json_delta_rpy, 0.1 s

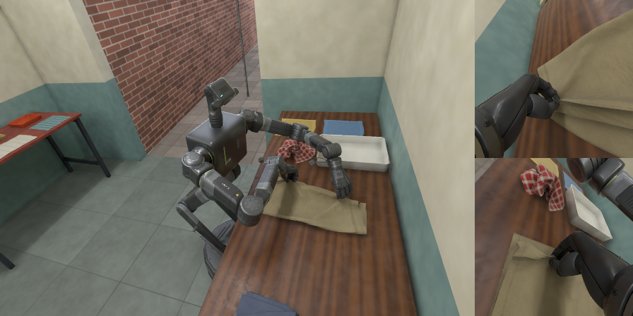R 315 140 48, 5 1 -100, 13 99 2, 0, tips 14 46 122, 16 58 125, 3 54 124, -12 51 122, -28 53 109. L 583 140 48, 14 5 -99, -57 82 -3, 0, tips 16 -46 121, 22 -57 125, 4 -55 124, -12 -52 121, -28 -54 109. Base. Camera 761 -824 986, -50 64 -58, 83 54 -13

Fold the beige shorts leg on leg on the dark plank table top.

{"right": {"position": {"x": -0.9, "y": 3.1, "z": -0.2}, "rotation": {"roll": -0.4, "pitch": -0.2, "yaw": 0.0}}, "left": {"position": {"x": 0.1, "y": 3.4, "z": 0.0}, "rotation": {"roll": -0.5, "pitch": 0.0, "yaw": 0.0}}}
